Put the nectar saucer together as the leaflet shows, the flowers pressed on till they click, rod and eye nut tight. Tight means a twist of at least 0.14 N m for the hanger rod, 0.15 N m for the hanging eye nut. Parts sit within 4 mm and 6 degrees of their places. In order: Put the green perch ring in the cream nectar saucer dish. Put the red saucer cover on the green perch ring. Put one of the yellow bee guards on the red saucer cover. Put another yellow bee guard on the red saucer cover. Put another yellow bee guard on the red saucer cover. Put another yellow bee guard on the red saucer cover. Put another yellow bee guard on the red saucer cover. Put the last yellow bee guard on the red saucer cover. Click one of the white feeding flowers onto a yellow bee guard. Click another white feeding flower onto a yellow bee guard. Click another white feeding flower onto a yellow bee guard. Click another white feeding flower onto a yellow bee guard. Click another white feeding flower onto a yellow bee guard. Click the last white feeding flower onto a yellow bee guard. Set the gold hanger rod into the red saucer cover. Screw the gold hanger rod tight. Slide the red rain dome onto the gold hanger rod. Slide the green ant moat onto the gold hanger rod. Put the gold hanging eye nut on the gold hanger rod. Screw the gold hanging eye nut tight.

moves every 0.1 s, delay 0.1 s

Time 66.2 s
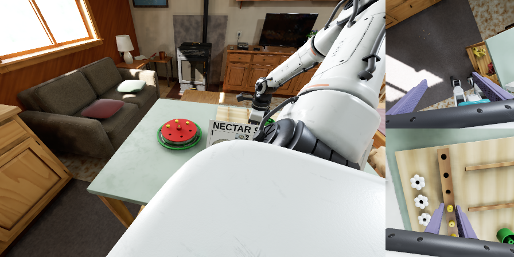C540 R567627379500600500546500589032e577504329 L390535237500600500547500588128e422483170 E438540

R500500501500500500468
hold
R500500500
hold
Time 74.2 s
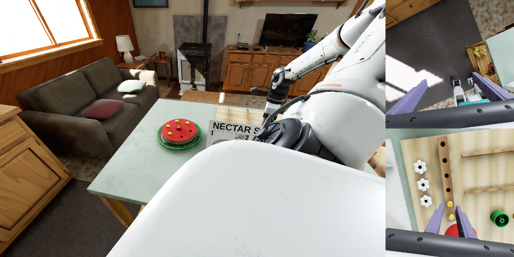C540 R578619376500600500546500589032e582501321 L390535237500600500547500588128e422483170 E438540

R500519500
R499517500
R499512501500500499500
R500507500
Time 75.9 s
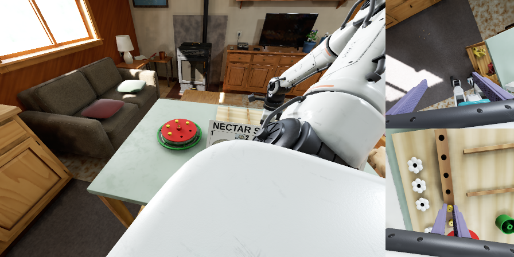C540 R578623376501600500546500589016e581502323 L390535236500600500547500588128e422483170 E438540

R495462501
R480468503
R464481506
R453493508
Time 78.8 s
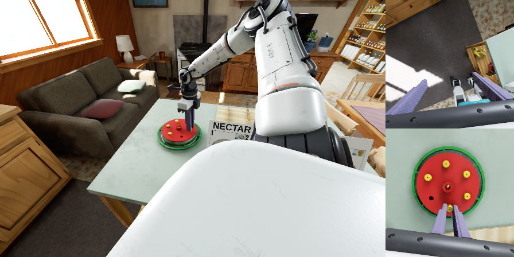C540 R495622390501600499546500589016e540511350 L390535237500600500547500588128e422483170 E438540

hold
hold
hold
R500500500500500500511
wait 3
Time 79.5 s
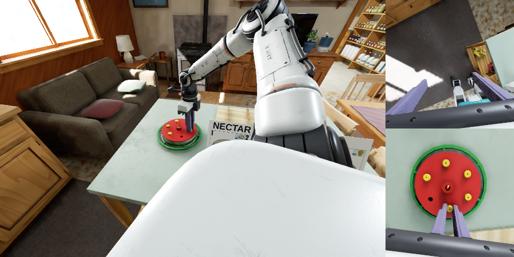C540 R495623390501600500546500589016e540511350 L390535236500600500547500588128e422483170 E438540

hold
hold
R500496500
R500489500
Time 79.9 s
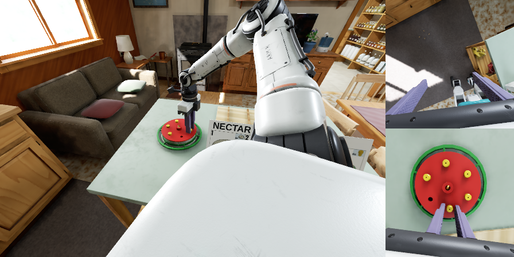C540 R495623390501600500546500589027e540511350 L390535236500600500547500588128e422483170 E438540

R503482499
R508478498
R519482497500500499505
R535491495
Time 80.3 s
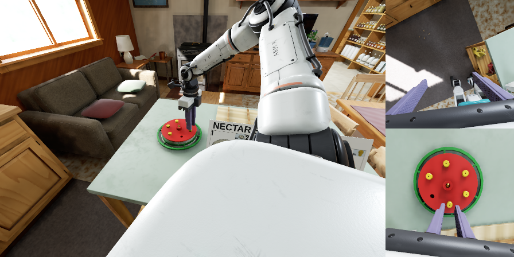C540 R498615390500600500546500589027e546506347 L390535237500600500547500588128e422483170 E438540

R546498492e529489486
R550501491e528488483
R551500491e525487482
R551500491499500500500e523488482
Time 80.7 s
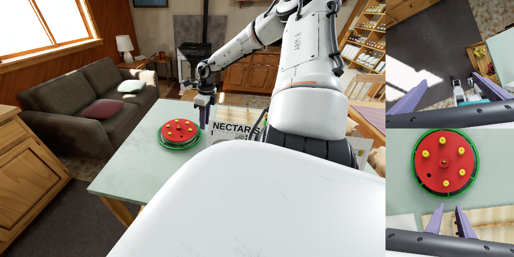C540 R518614386500600500546500589032e558501339 L390535236500600500547500588128e422483170 E438540

R551500492
R552501491
R552500491500500499500
R551500491
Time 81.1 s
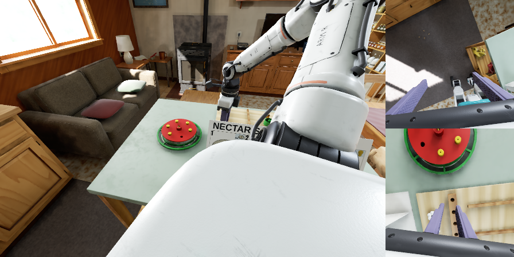C540 R540614382500600500546500589032e568497331 L390535237500600500547500588128e422483170 E438540

R551500491
R551500492
R552500492
R552500491
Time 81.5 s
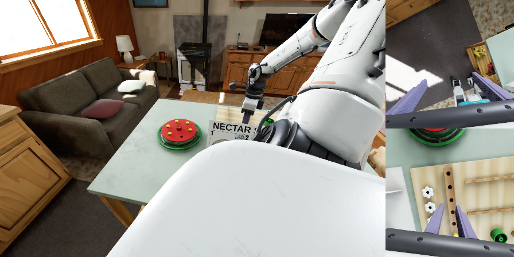C540 R563614378500600500546500589032e577497323 L390535236500600500547500588128e422484170 E438540

R550500491
R549500492
R540503494
R525507496
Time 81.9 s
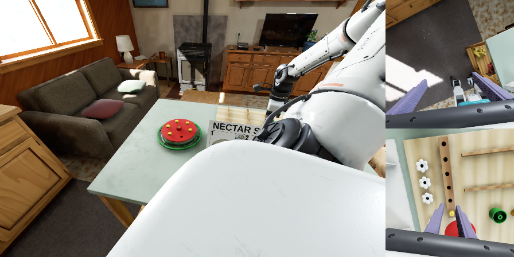C540 R585614374500600500546500589032e584499317 L390535237500600500547500588128e422484170 E438540

R512508498
hold
hold
R500500500500500500500
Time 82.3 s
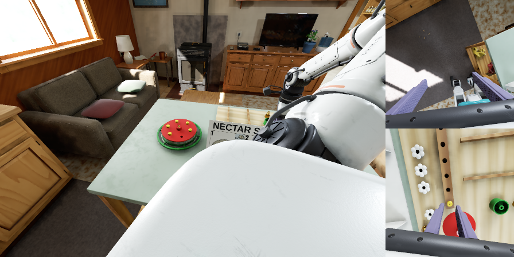C540 R589617374500600500546500589032e585500317 L390535236500600500547500588128e422483170 E438540

hold
hold
R500505500
R500511500
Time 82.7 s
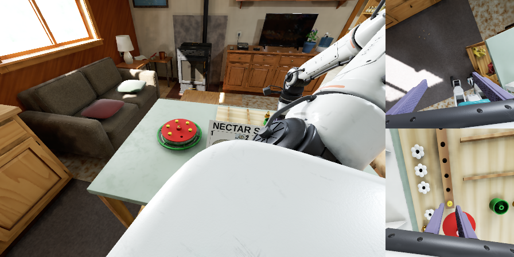C540 R589617374500600500546500589032e585501317 L390535237500600500547500588128e422483170 E438540

R500517500
R499520500
R500517500
R500512500
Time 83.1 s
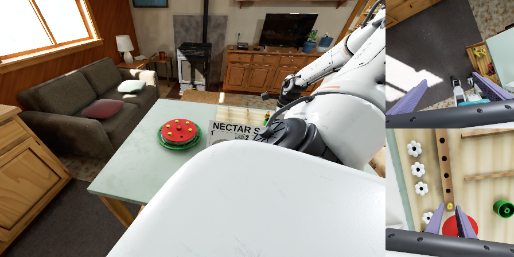C540 R589625373500600499546500589032e585505321 L390535237500600500547500588128e422483170 E438540

R500506500
hold
hold
R500500500500500500468
hold
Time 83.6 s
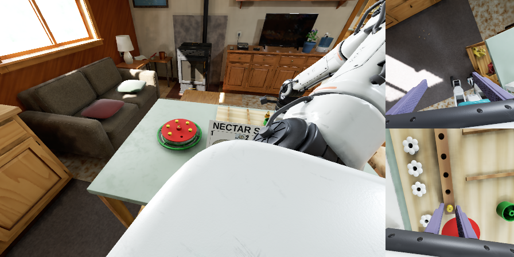C540 R589627374500600500546500589032e585506321 L390535237500600500547500588128e422483170 E438540

hold
hold
hold
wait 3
R500492500
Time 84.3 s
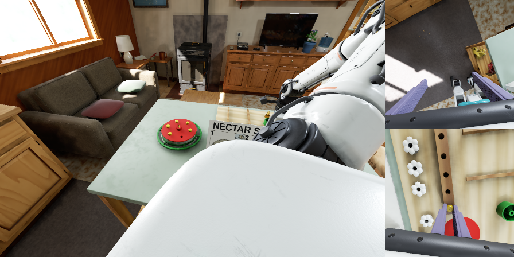C540 R589627374500600500546500589016e585506321 L390535237500600500547500588128e422483170 E438540

R500482500
R499470499
R496463500
R482469501
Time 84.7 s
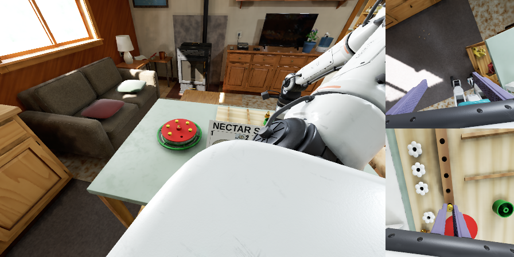C540 R589617374501600500546500589016e584499316 L390535237500600500547500588128e422483170 E438540

R466480501
R454491502
R449498503
R447501503
